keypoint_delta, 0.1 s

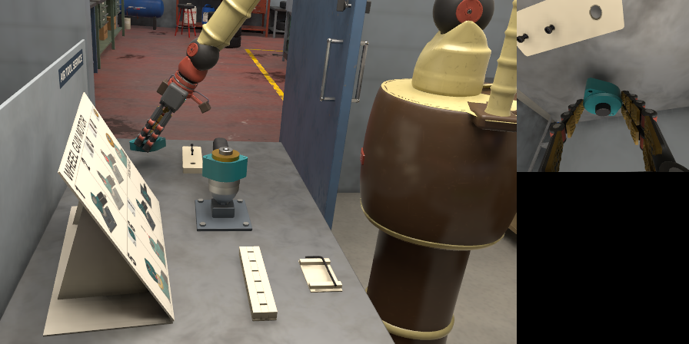R -265 447 1259, -51 86 4, -7 1 -100, 69. Base. Camera 527, 3 39 92, 100 -8 0

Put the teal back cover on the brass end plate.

R519473462524512487521511514 B500500500
